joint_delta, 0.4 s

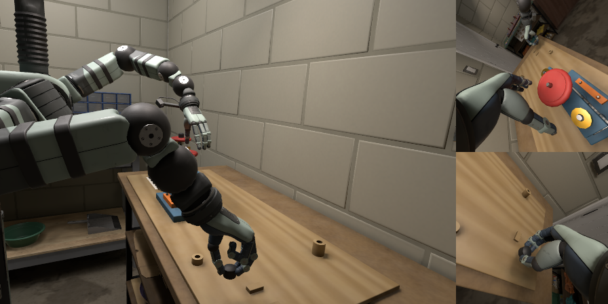R joints 121 112 71 113 67 16 -79, 361 -522 74, 1 0 -100, 97 -25 1, 15, tips 13 25 104, 20 53 105, 6 52 105, -9 36 47. L joints 126 12 64 95 26 -27 -74, 458 -90 207, 6 -1 -100, -6 100 -2, 81, tips 12 13 102, 18 -89 104, 4 -92 104, -11 -93 101. Torso joints 737. Base. Camera 145 -887 353, 47 86 -19, 88 -47 6

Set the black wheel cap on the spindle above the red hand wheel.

R510399524613588524726485t501514496i499494498m500494497r500499500 L435481438383481500478500t500499500i500498499m500500500r500500500 B500500500
